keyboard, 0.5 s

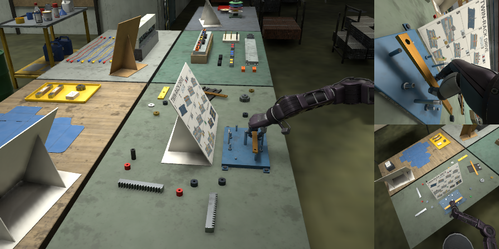R 251 673 1186, -2 91 41, -99 -8 14, 6, tips 13 26 104, 13 51 105, 6 38 53, -9 36 47, -18 35 43. Base. Camera 739, -1 46 89, 100 2 0

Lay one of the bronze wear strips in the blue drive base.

> d2 f10 w5 q1 l1 x6
